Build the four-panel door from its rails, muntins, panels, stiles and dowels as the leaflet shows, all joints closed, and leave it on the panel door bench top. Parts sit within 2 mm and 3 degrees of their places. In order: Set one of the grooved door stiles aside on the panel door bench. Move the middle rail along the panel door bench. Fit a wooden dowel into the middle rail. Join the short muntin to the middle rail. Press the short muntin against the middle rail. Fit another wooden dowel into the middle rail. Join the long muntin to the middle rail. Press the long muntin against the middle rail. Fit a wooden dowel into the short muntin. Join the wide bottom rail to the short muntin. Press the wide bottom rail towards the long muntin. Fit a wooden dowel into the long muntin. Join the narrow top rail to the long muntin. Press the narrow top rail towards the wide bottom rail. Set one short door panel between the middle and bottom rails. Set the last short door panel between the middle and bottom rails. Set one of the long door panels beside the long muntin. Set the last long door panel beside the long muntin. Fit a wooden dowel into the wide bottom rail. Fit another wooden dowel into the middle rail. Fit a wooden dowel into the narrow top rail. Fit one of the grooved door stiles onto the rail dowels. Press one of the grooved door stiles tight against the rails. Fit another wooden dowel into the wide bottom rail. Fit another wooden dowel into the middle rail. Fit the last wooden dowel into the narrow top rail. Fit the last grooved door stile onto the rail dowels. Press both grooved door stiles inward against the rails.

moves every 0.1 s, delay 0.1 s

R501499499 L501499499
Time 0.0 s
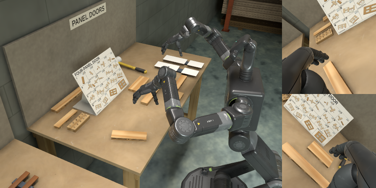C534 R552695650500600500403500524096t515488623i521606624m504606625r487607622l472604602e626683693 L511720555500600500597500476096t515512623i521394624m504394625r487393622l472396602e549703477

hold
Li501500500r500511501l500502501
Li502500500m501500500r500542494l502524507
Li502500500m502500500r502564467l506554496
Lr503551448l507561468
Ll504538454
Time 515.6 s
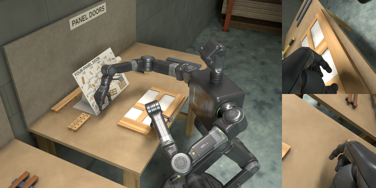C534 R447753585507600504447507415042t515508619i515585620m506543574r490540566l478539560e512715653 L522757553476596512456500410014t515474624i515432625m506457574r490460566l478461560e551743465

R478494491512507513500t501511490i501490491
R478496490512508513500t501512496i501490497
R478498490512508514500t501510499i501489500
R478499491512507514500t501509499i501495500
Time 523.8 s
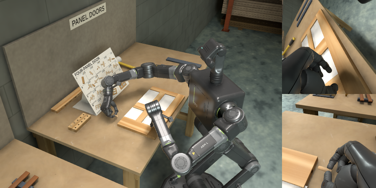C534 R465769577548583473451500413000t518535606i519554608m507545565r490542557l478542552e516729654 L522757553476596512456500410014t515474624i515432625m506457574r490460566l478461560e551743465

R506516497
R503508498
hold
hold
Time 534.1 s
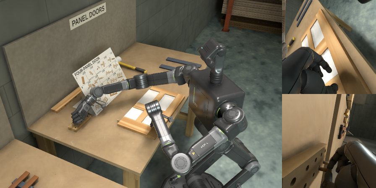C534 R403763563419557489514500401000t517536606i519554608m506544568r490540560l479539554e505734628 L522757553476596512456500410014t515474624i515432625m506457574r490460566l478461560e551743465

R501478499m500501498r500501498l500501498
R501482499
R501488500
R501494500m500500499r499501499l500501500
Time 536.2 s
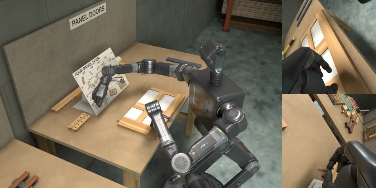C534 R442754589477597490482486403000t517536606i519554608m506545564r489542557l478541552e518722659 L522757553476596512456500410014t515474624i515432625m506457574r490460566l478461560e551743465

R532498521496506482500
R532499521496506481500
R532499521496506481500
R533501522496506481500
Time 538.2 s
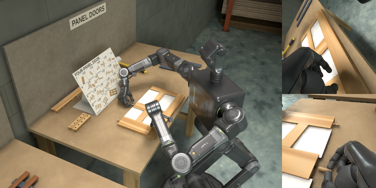C534 R488774616550581471449501414000t518536606i519554608m506545564r489542557l478541552e542714679 L522757553476596512456500410014t515474624i515432625m506457574r490460566l478461560e551743465

hold
R500498499
hold
Rt500504499i501496498
hold
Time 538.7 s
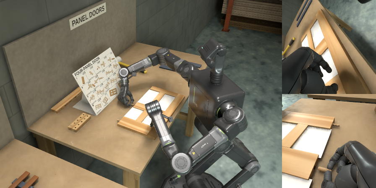C534 R488773616550581471449501414000t519536606i519554608m506545564r489542557l478541552e542715679 L522757553476596512456500410014t515474624i515432625m506457574r490460566l478461560e551743465

hold
R502499498
R503500498
R504500497499499501500
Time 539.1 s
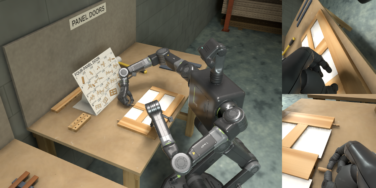C534 R488773616550581471449501414000t518536606i519554608m506545564r489542557l478541552e542714679 L522757553476596512456500410014t515474624i515432625m506457574r490460566l478461560e551743465

R504500497
R504500498
R504500498
R504499498
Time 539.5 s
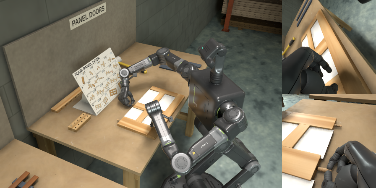C534 R489774615550582471450499413000t518536606i519554608m506545564r489542557l478541552e543714680 L522757553476596512456500410014t515474624i515432625m506457574r490460566l478461560e551743465

R503499498
R504499497
R504499497
hold
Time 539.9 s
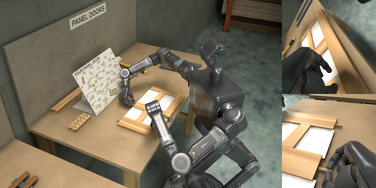C534 R490774615550582471450499413000t518536606i519554608m506545564r489542557l478541552e543714680 L522757553476596512456500410014t515474624i515432625m506457574r490460566l478461560e551743465

hold
hold
hold
R500499500
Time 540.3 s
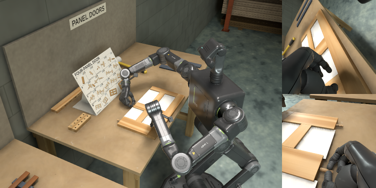C534 R490774614550582471450499413000t518536606i519554608m506545564r489542557l478541552e543714680 L522757553476596512456500410014t515474624i515432625m506457574r490460566l478461560e551743465

R498499501
R497498501
R497498501
R498499501
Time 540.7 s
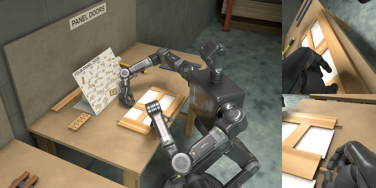C534 R489774615550582471450499413000t518536607i519554608m506545564r489542557l478541552e543714680 L522757553476596512456500410014t515474624i515432625m506457574r490460566l478461560e551743465

hold
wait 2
R502498499
hold
R502498499501501500500
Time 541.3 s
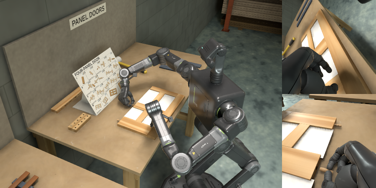C534 R489774615550582471450499413000t518536607i519554608m506545564r489542557l478541552e543714680 L522757553476596512456500410014t515474624i515432625m506457574r490460566l478461560e551743465

R502498499
R503498498
R504498498
R504499498
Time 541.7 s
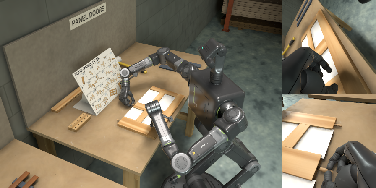C534 R490774615550582471449500414000t518536607i519554608m506545564r489542557l478541552e544713680 L522757553476596512456500410014t515474624i515432625m506457574r490460566l478461560e551743465

R503499498
R503499498
R503498498
hold
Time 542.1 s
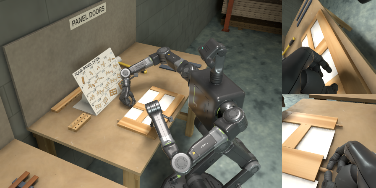C534 R490774614550582471449500414000t518536607i519554608m506545564r489542557l478541552e544713680 L522757553476596512456500410014t515474624i515432625m506457574r490460566l478461560e551743465

hold
hold
hold
hold
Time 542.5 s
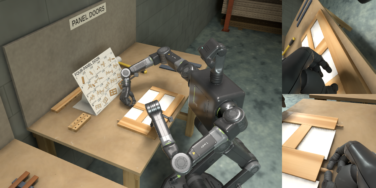C534 R491773614550582471449500414000t518536606i519554608m506545564r489542557l478541552e544713680 L522757553476596512456500410014t515474624i515432625m506457574r490460566l478461560e551743465

Rt500503499
Rt500501500i500499500
Rt500499500i500501500
Rt500498500i500502500
Rt500497500i500503500
R501500499t500497500i500503500
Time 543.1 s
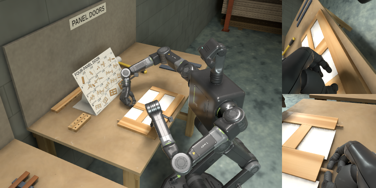C534 R491773614550582471449500414000t518535606i519555608m506545564r489542557l478541552e544713680 L522757553476596512456500410014t515474624i515432625m506457574r490460566l478461560e551743465

Rt500494500i499507500m500500502r500500501l500499501
Rt499491501i498511499m500499505r500500502l501498503
Rt499493501i498510500m500499507r500499506l500499502
Rt499498500m500500506l501498503
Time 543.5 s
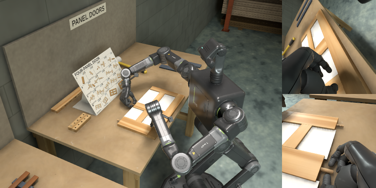C534 R491774614550582471449500414012t518527607i518564608m506544568r490542559l478540554e544713680 L522757553476596512456500410014t515474624i515432625m506457574r490460566l478461560e551743465

Ri500502500m500500504r500500504l501498503
Rt500501499m500500503r500500502
Rr500500502l501500502
hold
Rr500500502
Rl500500501
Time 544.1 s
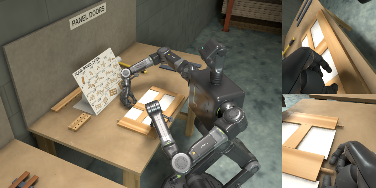C534 R491774614550582471449500414014t517527606i517568608m506543574r490541565l479539558e544713680 L522757553476596512456500410014t515474624i515432625m506457574r490460566l478461560e551743465

R500496500r500499501
R497492501l500501501
R494485503
R493477503
R489471501501500502500t500501500i500499500
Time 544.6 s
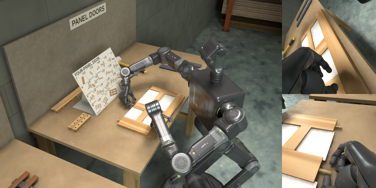C534 R489771615550582471449500414014t517527606i517568608m506543574r490540566l479539559e544713680 L522757553476596512456500410014t515474624i515432625m506457574r490460566l478461560e551743465

R485468497503500505500t500503499i500497499m500500498r500500498l500500499
R479469489505500508500t500501500i500499500m500500501r500500499l500499500
R472472481507499512500t500503499i500498499m500500499l500500499
R467478475508499515500t500500501i500499501m500500501r500500501l500500501e477507487
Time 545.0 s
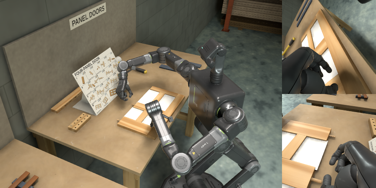C534 R482758613543587475449500414012t517528606i517566607m506543574r490540565l478539559e540714678 L522757553476596512456500410014t515474624i515432625m506457574r490460566l478461560e551743465

R464482473509499517500t500501500i500498500l501500500
R464485473510499518500t500502499i500496499m500500497r500501498l501500498
R464490472510499519500t500499500i500500501m500500501r500501500l501500500
R464493472510500519500t500499501i500501501m500500501r500500501l500500501
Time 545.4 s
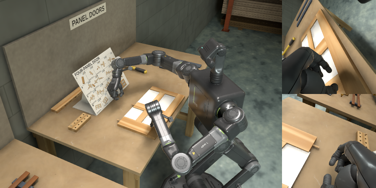C534 R466752603521597487451499413008t517530605i518563607m506543572r490540565l479539558e529717670 L522757553476596512456500410014t515474624i515432625m506457574r490460566l478461560e551743465

R465496473510500518500
R465498473510499518500
R465499472510499518500
R464500472510499519500e477501475
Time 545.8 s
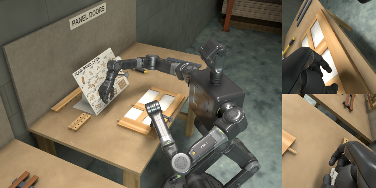C534 R450751592496600501452499412010t517529607i518565608m506543574r490540566l479539560e518719660 L522757553476596512456500410014t515474624i515432625m506457574r490460566l478461560e551743465

R465500473510499519500
R465500473510499519500
R465500473510499518500
R464502473510499518500
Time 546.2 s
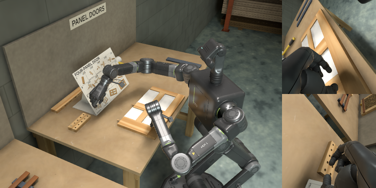C534 R434750581471595514453498412010t517529607i518565608m506543574r490540566l479539560e510720649 L522757553476596512456500410014t515474624i515432625m506457574r490460566l478461560e551743465

R464503473510499519500
R465505473510499519500
R464506473510499519500
R464508473510499518500
